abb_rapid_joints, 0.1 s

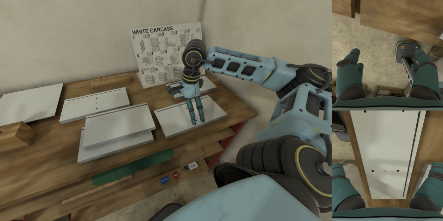R joints 111 83 -100 123 -82 97 -127, 378 -330 65, 0 0 -100, 98 -22 0, 112, tips 19 -92 115, 19 91 116, -19 92 116, -19 -92 116. L joints 159 63 -136 92 -63 108 -69, 415 390 237, 0 0 -100, 0 -100 0, 112, tips 19 66 131, 19 -66 131, -19 -66 131, -19 66 131. Torso joints 577. Base. Head -35 46. Camera 118 -46 438, 57 -40 -72, -57 -82 0
T_ROB_R: MoveAbsJ [111.3,83.0,-100.4,123.2,-81.9,97.5,-127.1], vmax, fine, tool0;
T_ROB_R: g_MoveTo 111.7;
T_ROB_R: Set_thumb [18.6,-92.1,114.8];
T_ROB_R: Set_index [18.6,91.3,115.7];
T_ROB_R: Set_middle [-18.6,91.6,115.6];
T_ROB_R: Set_ring [-18.6,-91.6,115.6];
T_ROB_L: MoveAbsJ [159.4,62.9,-136.0,92.0,-62.6,108.1,-68.5], vmax, fine, tool0;
T_ROB_L: g_MoveTo 111.7;
T_ROB_L: Set_thumb [18.6,66.1,131.0];
T_ROB_L: Set_index [18.6,-66.1,131.0];
T_ROB_L: Set_middle [-18.6,-66.1,131.0];
T_ROB_L: Set_ring [-18.6,66.1,131.0];
Set_torso [576.9];
Set_base [0.0,0.0,0.0];
Set_head [-35.0,46.2];

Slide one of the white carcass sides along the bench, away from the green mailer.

T_ROB_R: MoveAbsJ [109.0,83.4,-101.9,123.7,-84.2,94.6,-127.8], vmax, fine, tool0;
T_ROB_R: Set_thumb [18.6,-85.1,120.8];
T_ROB_R: Set_index [18.6,79.3,124.7];
T_ROB_R: Set_middle [-18.6,79.6,124.6];
T_ROB_R: Set_ring [-18.6,-79.6,124.6];
Set_base [-0.1,0.0,0.0];
